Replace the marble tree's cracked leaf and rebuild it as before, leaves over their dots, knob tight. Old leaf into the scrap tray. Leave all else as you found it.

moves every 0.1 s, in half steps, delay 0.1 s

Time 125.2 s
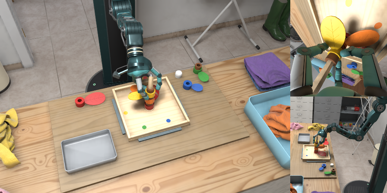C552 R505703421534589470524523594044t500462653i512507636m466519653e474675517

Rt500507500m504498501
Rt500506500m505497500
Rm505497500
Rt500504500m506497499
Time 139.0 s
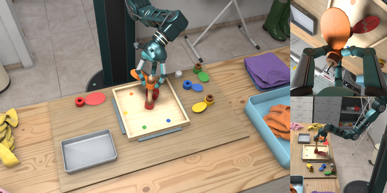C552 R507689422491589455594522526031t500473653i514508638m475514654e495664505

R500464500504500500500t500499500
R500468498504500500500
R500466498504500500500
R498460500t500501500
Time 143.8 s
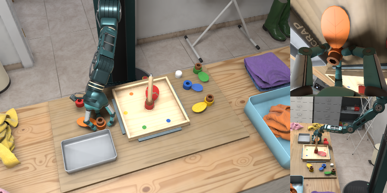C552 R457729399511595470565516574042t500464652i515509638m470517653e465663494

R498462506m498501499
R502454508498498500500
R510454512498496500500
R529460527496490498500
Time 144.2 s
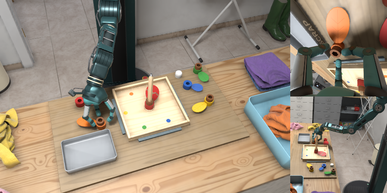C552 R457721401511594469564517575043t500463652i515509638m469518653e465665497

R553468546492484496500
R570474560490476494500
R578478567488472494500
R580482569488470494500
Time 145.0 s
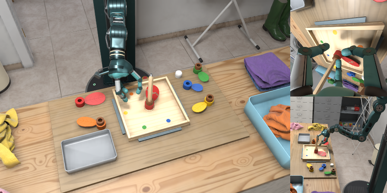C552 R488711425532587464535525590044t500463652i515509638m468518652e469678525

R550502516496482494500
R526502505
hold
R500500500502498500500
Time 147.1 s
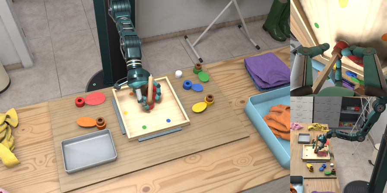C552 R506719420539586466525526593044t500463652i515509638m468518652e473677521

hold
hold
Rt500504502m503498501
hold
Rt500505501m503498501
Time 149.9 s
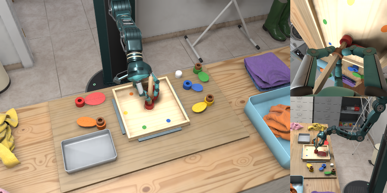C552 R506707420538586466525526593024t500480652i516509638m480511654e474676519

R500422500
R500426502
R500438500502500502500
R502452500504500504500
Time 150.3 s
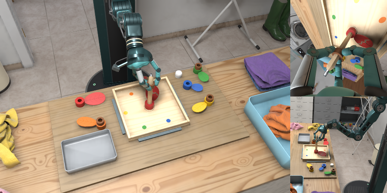C552 R506690420538586466525525593024t500480652i516509638m480511654e475674514

R502460500504500504500
R502464498504500504500
R502462498504500504500
R500458500
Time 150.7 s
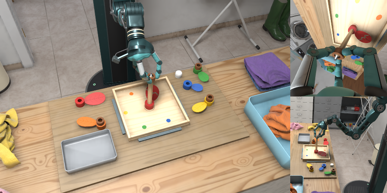C552 R506681420535588469525524594024t500481652i516509639m480511654e477671508

R498454500t500498501
R494456498t500497502
R480470491500508500500t500497502
R460492489500516500500t500500501
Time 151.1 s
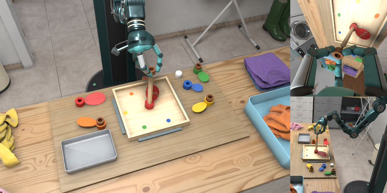C552 R506671420534589469525523594025t500479653i517510639m481511654e478667502

R436512486500526500500t500503500
R419526483500532500500t500506498m502499499
R408538487500536500500
R404546493500538500500t500502498
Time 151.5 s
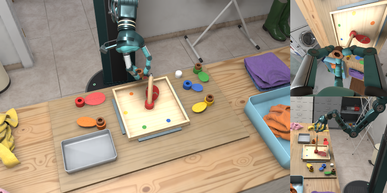C552 R493673416528589464541523588024t500479654i517510639m482510654e475668503

R404550499498540500500t500502497
R406552503498538502500
R408554507500538502500t500504497
R408554511500538500500t500505498
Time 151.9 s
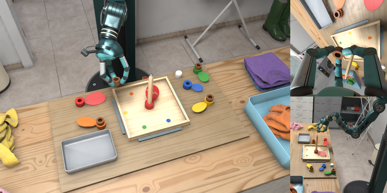C552 R472683415517588457564523573024t500479652i517510639m482511654e469672509

R409556517500536500500t500506499
R411558521500536500500
R415560525498536502500
R419562527498534502500
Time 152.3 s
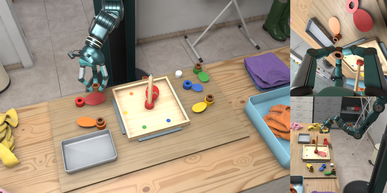C552 R451696419505588454582523552024t500480652i517510639m481511654e465675515

R427562530500532502500
R437558528500528500500
R457548521500518500500
R476536511500510500500
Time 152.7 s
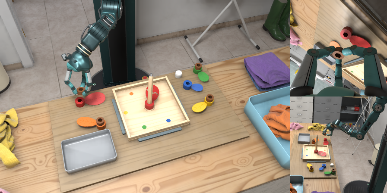C552 R435709425494588453592523531024t500481652i517510639m481511654e463677521

R490520506
hold
hold
hold
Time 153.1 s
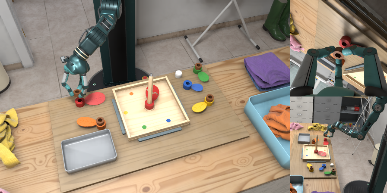C552 R431714426492588453593523527024t500481652i517510639m481511654e463678523

hold
R502508498506500500500
R502516496514500500500
R502520496516500499500
R502522496516500499500
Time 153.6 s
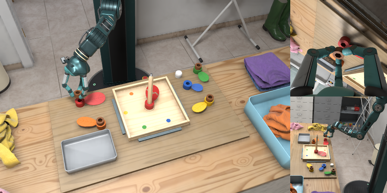C552 R432716426491590458593522528024t500481652i517510639m481511654e463677520

R500522496516498499500
R500520498512498498500
R500520500506500500500
R502520500
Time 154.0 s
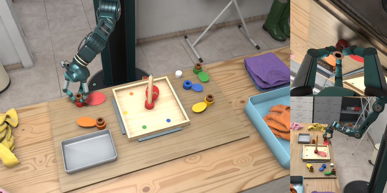C552 R432721426493594468593518531024t500481652i517510639m481511654e462675515

R502512500
hold
hold
Rt500495499i499500500m496502500
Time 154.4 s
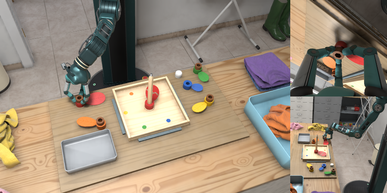C552 R432723426492595468593518531024t500481652i517510639m481511654e462675515

Rt500496499m497502499
Rt500496499m497502499
Rt500494499m497502499
Rt500493501i501500500m496502500
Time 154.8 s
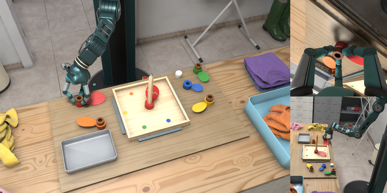C552 R432723426492595468593518531029t500476651i516510639m478513653e462675515

Rt500491501m496502500
Rt500491501m496503500
Rm496502500
Rm496503500
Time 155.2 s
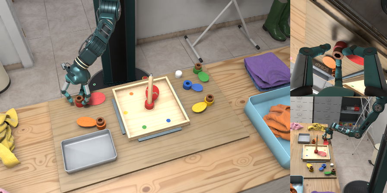C552 R432723426492595468593518531040t500465652i517510639m473515653e462675515

Rm495503500
hold
hold
R500492504
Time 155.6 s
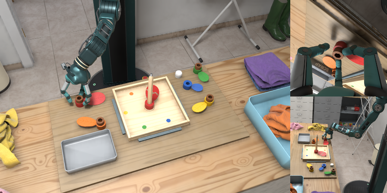C552 R432723426492595468593518531045t500463652i517510639m468518653e462675515

R502484508
R502480506
R500480502
R500488500
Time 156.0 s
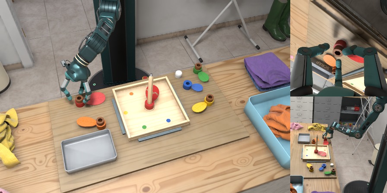C552 R432720427492595468593518531045t500463652i517510639m468519653e462675516

hold
hold
R514488500500494500500t500497493i495497497m499501492
R530478503498486500500t500502489i495497498m503498485
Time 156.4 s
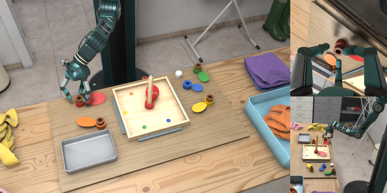C552 R432719427492595468593518531045t500463652i517510639m468518652e462675516

R550480508496476500500t500506486m504497485
R564488510496470500500t500509490m507496491
R572492508496466498500t500507495m509495497
R572496506494464498500t500505499m509495500
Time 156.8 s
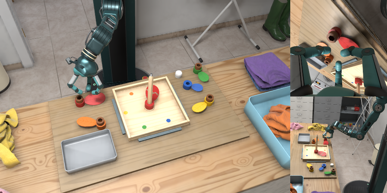C552 R444715428499594465586519548032t500471637i512507637m474515637e464677521

R570500506494464498500t500506500m511494500
R570500506494464498500t500507500m505497500
R570500506494466498500t500511500m505497500
R572502506496466496500t500505500m503498500
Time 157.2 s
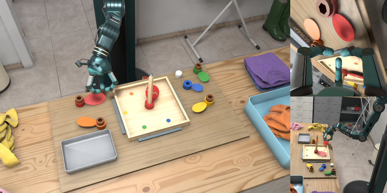C552 R460715430510592462570521568019t500478637i512507637m484509637e467679527

R572504504496464496500t500504500
R570506504496464496500t500500499i498499499m503499499
R570506502496466496500t500503497i495497496m505497496
R572506500496466496500t500501499i500500499m501499499
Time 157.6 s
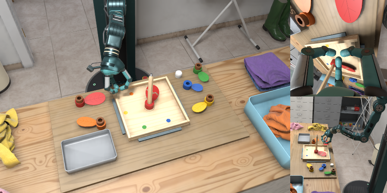C552 R476715431522591464550521584012t500484636i511507636m488507636e468680531

R572506498496466496500t500502501i502501501m499501501
R568508496496468496500
R556508492498476496500
R540508489498484498500
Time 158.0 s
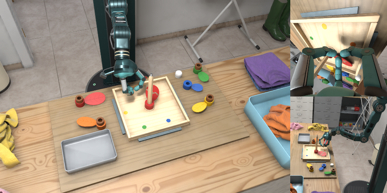C552 R492717430532589468529523593011t500486636i512507636m488507636e469680530

R522504493
hold
hold
hold
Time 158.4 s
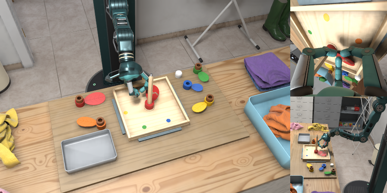C552 R496718429534589469525523594011t500486637i512507636m488507637e470679528

hold
Rt500484508m508495501
Rt500478509m489506507
Rt500481507m484509508
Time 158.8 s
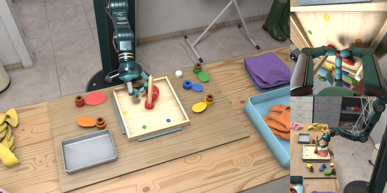C552 R496718429534589469525523594015t500478641i512507636m490506638e470679528

Rt500491503m484510508
Rt500497502m485509506
Rm489506505
Rm490506504
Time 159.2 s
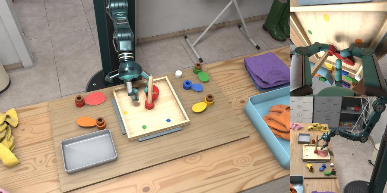C552 R496718429534589469525523594040t500463647i512507636m470517648e470679528

Rt500500499m492504503
Rt500501499m494503503
Rt500500499
Rt500498502
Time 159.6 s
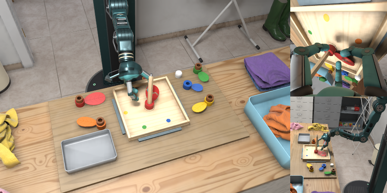C552 R496718429534589469525523594047t500464646i512507636m461523652e470679528

Rt500495504
Rt500502504m507496500
Rt500502503
Rt500502502
Rt500498502
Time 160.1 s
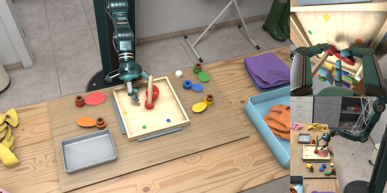C552 R496718429534589469525523594044t500463651i512507636m465520653e470679528

hold
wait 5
R514502486500498500500
R531504475
R533504473500498500500
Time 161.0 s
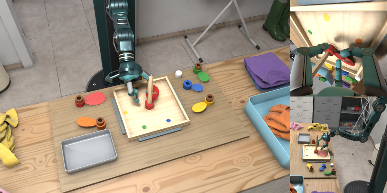C552 R497718428534589469524523594044t500461653i512507636m467519653e470679527

R529506477
R523512481500498498500
R517520485
R510526490
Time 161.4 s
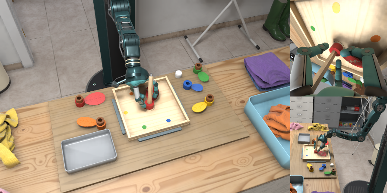C552 R503720423535589470523523595044t500461653i512507636m467519653e473677521

R508524494
R506514498
hold
R500500500
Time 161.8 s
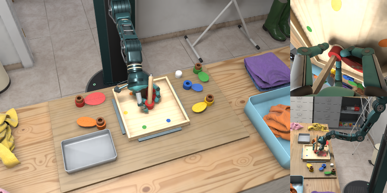C552 R505724421535589470523523595044t500461653i512507636m467519653e474676520

hold
hold
Rt500507500m503498501
hold
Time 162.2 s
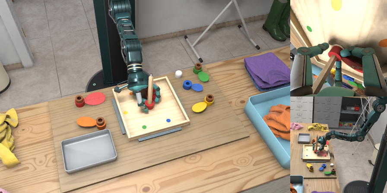C552 R505724421535589470523523595044t500461653i513507637m467519653e474676520

Rt500507500m504498501
Rt500506500m505497500
Rm505497500
Rm505497500
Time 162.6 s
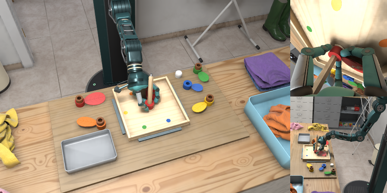C552 R505724421535589470523523595035t500470653i513507637m471517654e473676520

Rt500502500m505497500
Rt500503499m506497499
Rt500504499m506496499
Rt500505499
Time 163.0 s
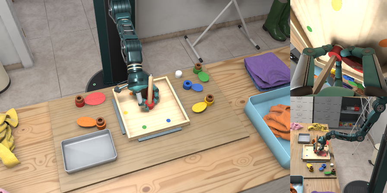C552 R505724421535588470523523595031t500472653i513507637m475514654e474676520

Rt500506498
Rm505497498
R500498500
R500480500502500502500
R500458498
R500436500
R500424500
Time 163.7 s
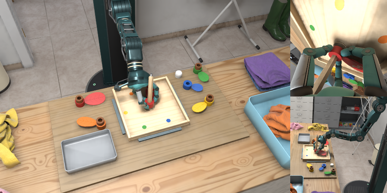C552 R505720421535589471523522595031t500473652i513508637m475514654e474676519

R500420500
R500420500
R500422500
R500422500502500502500
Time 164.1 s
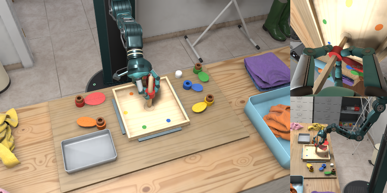C552 R505703421535589470523523595031t500473652i513508637m475514654e474675516

R500428498
R502436498
R502450498
R502462498502500502500
